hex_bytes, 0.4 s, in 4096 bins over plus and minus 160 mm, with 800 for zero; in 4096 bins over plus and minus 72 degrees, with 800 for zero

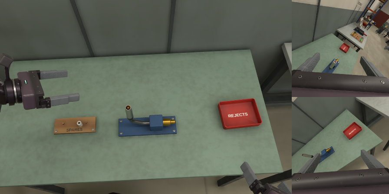R 281 660 87, -1 69 73, 86 38 -35, 110. L -228 613 331, 86 39 34, 48 -35 -81, 110. Base. Camera 1052, -2 90 43, 100 2 0

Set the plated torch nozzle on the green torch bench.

7F47CF7F38008008000007F27EA7D38008008000007F5812802
